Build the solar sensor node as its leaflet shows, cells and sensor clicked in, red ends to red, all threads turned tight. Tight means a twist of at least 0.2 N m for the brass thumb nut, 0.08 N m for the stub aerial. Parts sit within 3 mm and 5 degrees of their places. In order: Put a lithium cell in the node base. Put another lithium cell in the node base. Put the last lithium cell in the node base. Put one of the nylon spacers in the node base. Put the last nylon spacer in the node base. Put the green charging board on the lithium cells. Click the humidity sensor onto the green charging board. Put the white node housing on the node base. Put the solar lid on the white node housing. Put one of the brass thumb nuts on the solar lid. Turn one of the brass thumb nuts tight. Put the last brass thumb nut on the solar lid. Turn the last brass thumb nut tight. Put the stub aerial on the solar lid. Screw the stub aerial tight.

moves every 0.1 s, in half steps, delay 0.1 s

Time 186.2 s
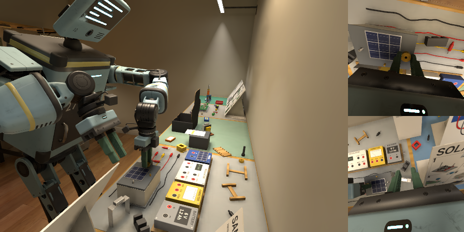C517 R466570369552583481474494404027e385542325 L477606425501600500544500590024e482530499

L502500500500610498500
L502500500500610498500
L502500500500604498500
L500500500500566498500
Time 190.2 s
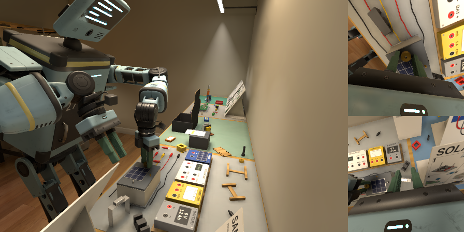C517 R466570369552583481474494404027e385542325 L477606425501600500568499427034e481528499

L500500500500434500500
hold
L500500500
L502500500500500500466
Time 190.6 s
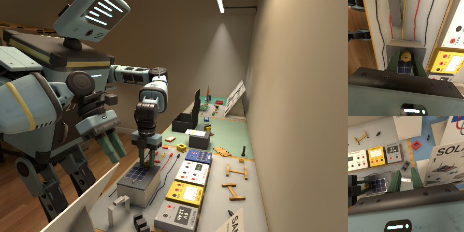C517 R466570369552583481474494404027e385542325 L477606425501600500591499459034e481528499

hold
L500502500
hold
hold
L500504500
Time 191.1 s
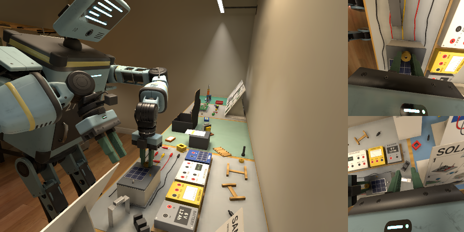C517 R466570369552583481474494404027e385542325 L477606425501600500591499459024e481528499

L500508500500508500500
L500508500500546500500
L500508500500588500500
L500508500500610500500
L500508500500614500500e500500500
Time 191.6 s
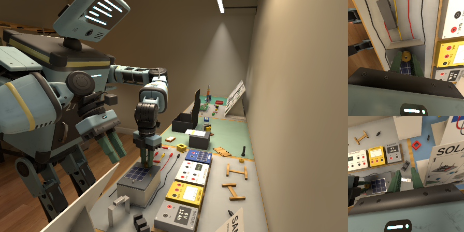C517 R466570369552583481474494404027e385542325 L477606425501600500573499432024e481528499

L500508500500614500500
L500508500500614498500
L500508500500614498500
L500508500500614500500
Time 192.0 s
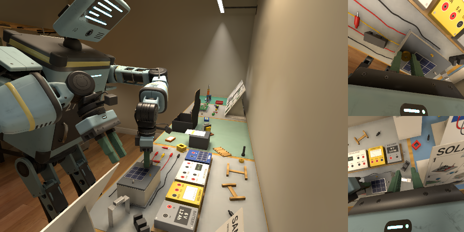C517 R466570369552583481474494404027e385542325 L477606425501600500499500400024e481528499

L500508500500612500500
L500508500500612500500
L500508500500614500500
L500508500500614498500e500498498
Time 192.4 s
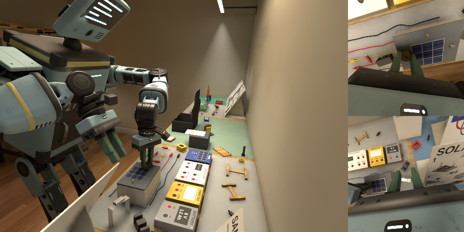C517 R466570369552583481474494404027e385542325 L477606425501600500425501433024e481529499

L500508500500614498500
L500508500500614498500
L500508500502614500500
L500508500502614498500
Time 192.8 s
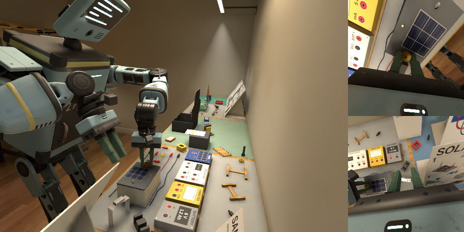C517 R466570369552583481474494404027e386542325 L477606425501600499401501511024e481529499

L500506500500614498500
L500506500500614500500
L500506500500614500500
L500506500500614500500e500498498
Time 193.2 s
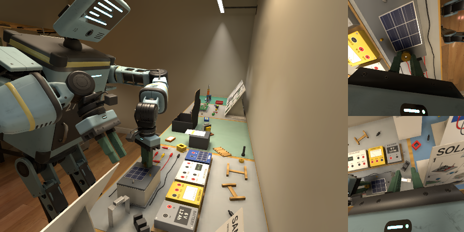C517 R466570369552583481474494404027e386542325 L477606425501600500441501581024e481530499

L500506500500614498500
L500506500500614498500
L500506500500614500500
L500506500500614500500
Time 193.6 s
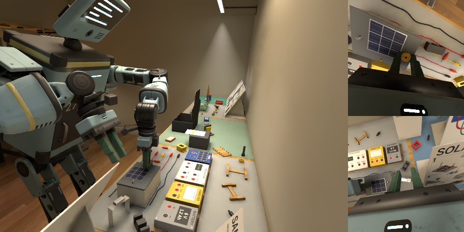C517 R466570369552583481474494404027e386542325 L477606425501600500521500598024e482530499

L500506500500614498500
L500506500500606498500
L500506500502568500500
L500506500502528500500
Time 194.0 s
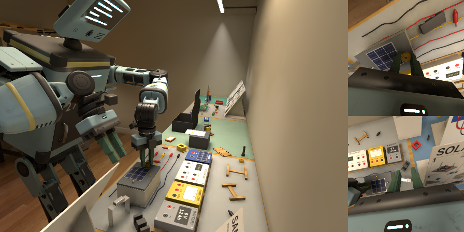C517 R466570369552583481474494404027e386542325 L477606425501600499585500553024e482530500

hold
hold
L500502500
L500500500500502500510
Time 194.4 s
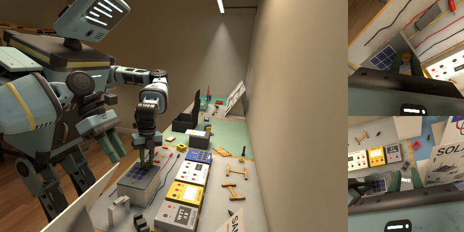C517 R466570369552583481474494404027e386542325 L477606425501600500590499543024e482531499

L500500500500502500507
hold
hold
hold
hold
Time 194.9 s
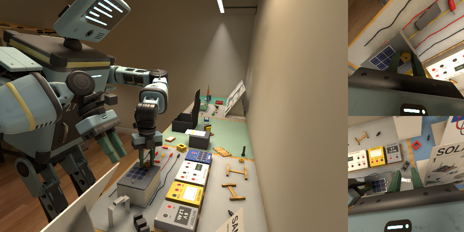C517 R466570369552583481474494404027e386542325 L477606425501600500591499542031e482530500

L500478500
L500458502500498500509e502468506
L505454512498488498500
L505466524498478496500
L510480529498470496500
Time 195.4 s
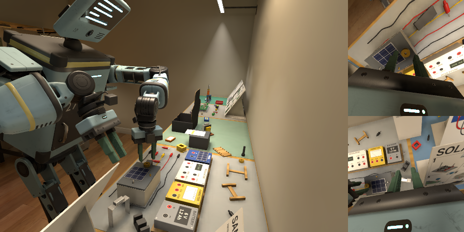C517 R466570369552583481474494404027e386542325 L478600426502600499589499545040e482525501

L512490533496464496500
L512498535496462496500
L512498537498464496500
L512498537498464496500
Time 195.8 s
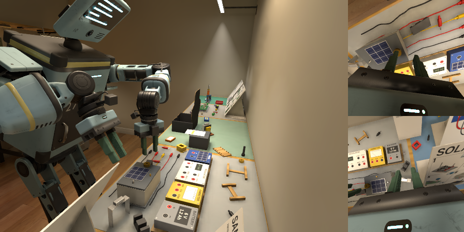C517 R466570369552583481474494404027e386542325 L480597433505600497575498566040e484522509

L512496537496462496500
L512496537496464496500
L510498535498464496500
L510498535498464494500
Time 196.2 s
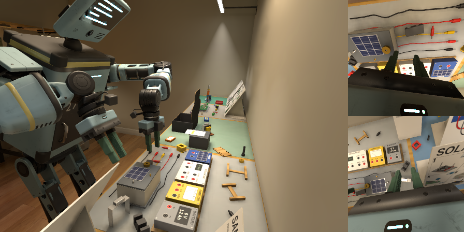C517 R466570369552583481474494404027e386542325 L483596441509599496554498584040e486520518

L512498537496464494500
L512496537496462496500
L512496537496462496500
L512496535496464496500
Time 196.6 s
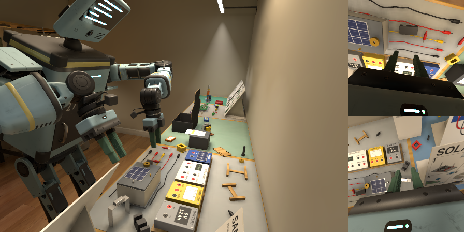C517 R466570369552583481474494404027e386542325 L485595449514599496528499596040e486519525

L512498535496464496500
L512498537496464496500e498492532
L512498537494464496500e496490534
L512496537494464496500e496496536
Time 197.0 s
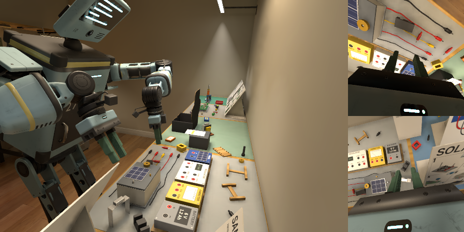C517 R466570369552583481474494404027e386542325 L488595457518598497501503600040e486518532

L510496537494464494500e496500536
L510498537492464494500e494502536
L512496535492464496500
L512498535492464496500
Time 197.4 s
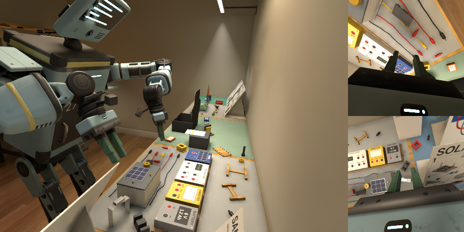C517 R466570369552583481474494404027e385542325 L490594465522597497474509596040e485518541

L512498537492464496500
L512496537490464497500
L512496535490466495500
L510498535490466495500
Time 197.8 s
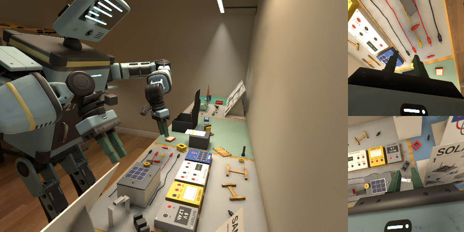C517 R466570369552583481474494404027e385542325 L493593473526597497450516585040e483519549

L512498535490464497500
L512496537490464497500
L512496537490466497500
L510498537490466495500e486500535
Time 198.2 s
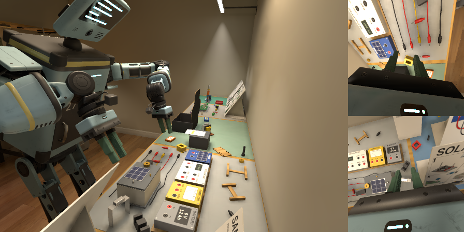C517 R466570369552583481474494404027e385542325 L495592481530595496430525567040e480520558

L512498537490464495500
L512496535490464497500
L512494535488466497500
L510498537488466495500
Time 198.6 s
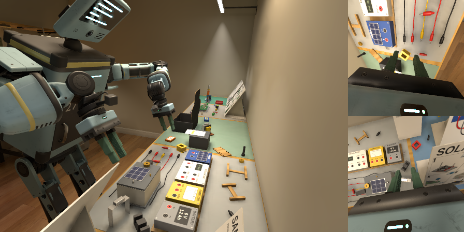C517 R466570369552583481474494404027e386542325 L498591489534594497416532544040e477521566

L512496537488466495500
L512496535488466497500
L512498535486466497500
L510498537486466495500
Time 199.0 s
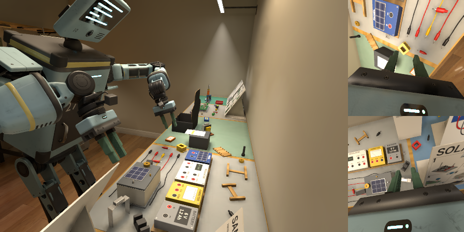C517 R466570369552583481474494404027e386542325 L501591498538592497409538514040e471523576

L512496537486466495500
L512496537486466497500e474502532
L512496537486466497500e474500532
L510498535484468495500
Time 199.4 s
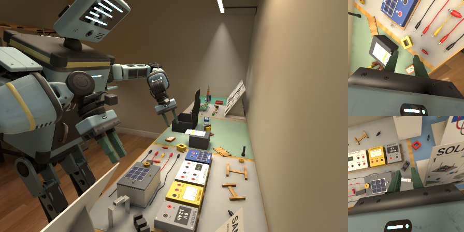C517 R466570369552583481474494404027e385542325 L503590505541591497409541490040e467525581

L510500535484468495500
L512494537484468495500
L512496537484468495500
L512496535482468495500
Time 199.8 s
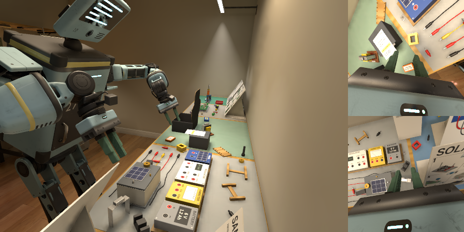C517 R466570369552583481474494404027e386542325 L505589513545589496417541463040e460526588

L512496535482468497500
L512496537484468497500
L512496537484466495500
L512496535482466495500
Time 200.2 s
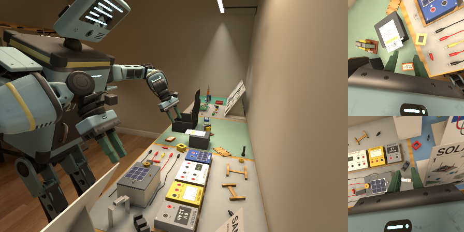C517 R466570369552583481474494404027e386542325 L508588521549587496430537439040e454527594

L510496535482468495500
L510498537484468495500
L512498537484468495500
L512496535484470495500
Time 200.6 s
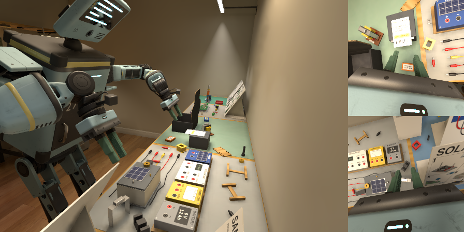C517 R466570369552583481474494404027e386542325 L510588529553585497449529419040e447529598

L510496531486474497500
L507498524490480497500
L505498516492486498500
L502500508496492498500
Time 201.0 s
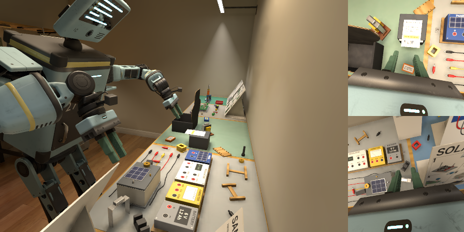C517 R466570369552583481474494404027e386542325 L513587535556583499466522408040e442529601

hold
hold
hold
R500478500502502500500
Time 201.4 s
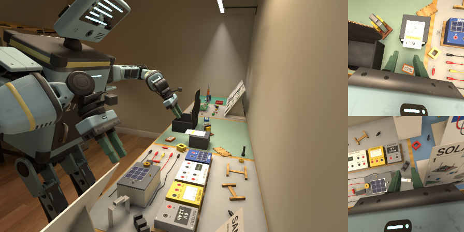C517 R466570369552583481474494404027e386542325 L513587536556583499470520407040e442529602

R498456500502504500500
R498438500504506498500
R498432500504506498500
R500442500504504500500
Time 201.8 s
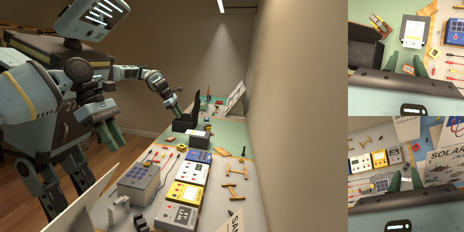C517 R466560369552583481471496404027e388540325 L513587536556583499470520407040e442529602

R500460502502504500500
R500480500
hold
hold
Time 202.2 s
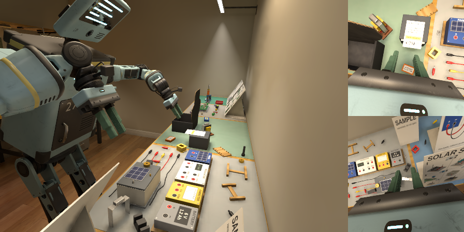C517 R466553369552583481469497405027e391537326 L513587536556583500470520407040e442529602

hold
hold
hold
R500502500
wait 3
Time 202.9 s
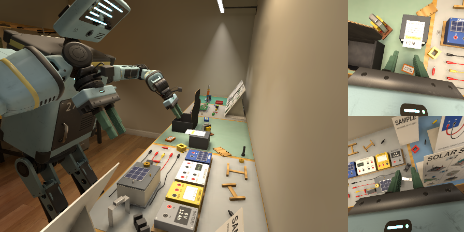C517 R466553369552583481469497405027e391537326 L513587536556583499470520407040e442529602

B504502495
B513507483
B527513466
L508504501500500502500 B540518450
R510504501 B549522439
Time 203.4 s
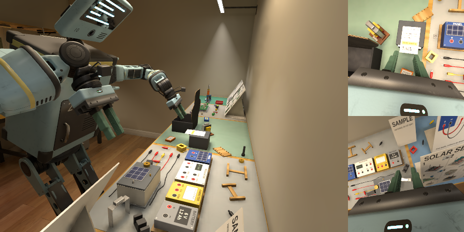C517 R466552365551583478464498407027e390537326 L521586530557582497465520408040e454529599

B552523435
B549522437
B542519446
B531515459
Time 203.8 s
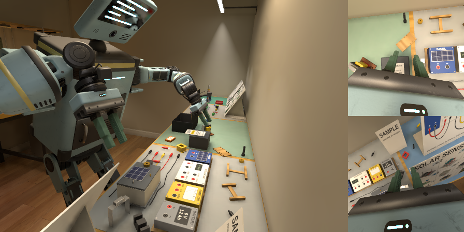C517 R470553353546583469447497415027e386537329 L555587505554583486449520417040e501529585

B518509477
hold
hold
hold
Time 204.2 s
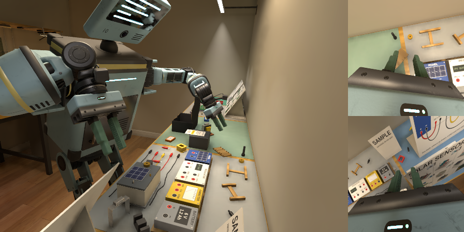C517 R470553347543583465440497420027e385537330 L568587492553583482442520421040e520529576

hold
hold
hold
hold
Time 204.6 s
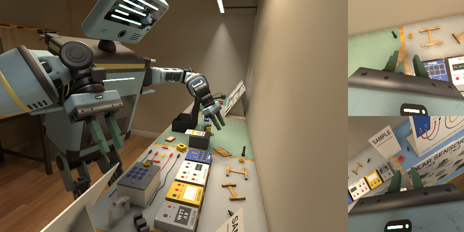C517 R469553348543583465441497420027e384537330 L566587492553583482442520421040e519529576

hold
hold
hold
L504502499504506500500
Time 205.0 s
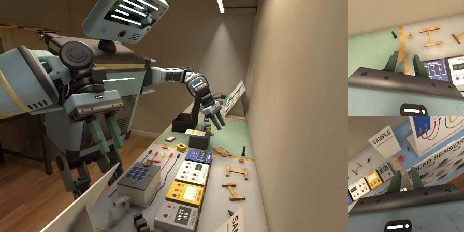C517 R469553348543583465441497420027e384537330 L566587492553583482442520421040e519529576

L505504496507514502500
L508508493512522502500
L512510493513528501500
L514512492516530502500
